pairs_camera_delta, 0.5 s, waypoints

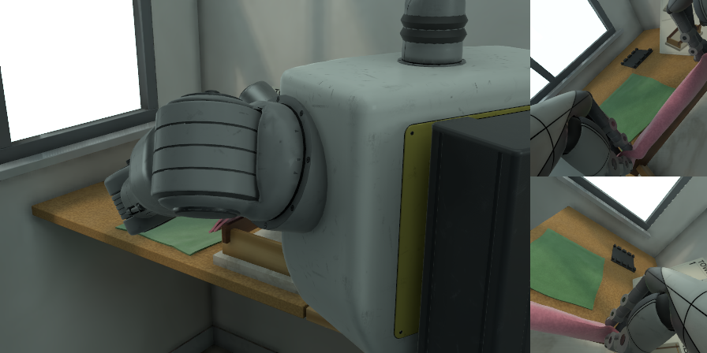R 71 -30 1586, 1 94 34, -58 -27 76, 3, tips 15 32 135, 25 52 135, 7 50 135, -11 46 60. L -56 28 1431, 1 94 34, 58 27 -76, 2, tips 15 -31 134, 25 -49 134, 6 -50 135, -11 -46 60. Base. Camera 672, -2 -94 -33

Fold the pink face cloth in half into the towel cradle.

R: position x=-1 y=+0 z=+1 rotation rx=-0.1 ry=-0.1 rz=-0.2 grip=-3 thumb thumb_x=+1 thumb_y=+13 thumb_z=-3 index index_x=-2 index_y=-7 index_z=-2 middle middle_x=-1 middle_y=-5 middle_z=-3 ring ring_x=+0 ring_y=-1 ring_z=+1 | L: position x=-1 y=+0 z=+0 rotation rx=+0.0 ry=+0.1 rz=-0.1 grip=-2 thumb thumb_x=+1 thumb_y=-13 thumb_z=-3 index index_x=-2 index_y=+4 index_z=-2 middle middle_x=-1 middle_y=+5 middle_z=-3 ring ring_x=+0 ring_y=+1 ring_z=+0 | base forward=+0 left=+1 turn_left=+0.0
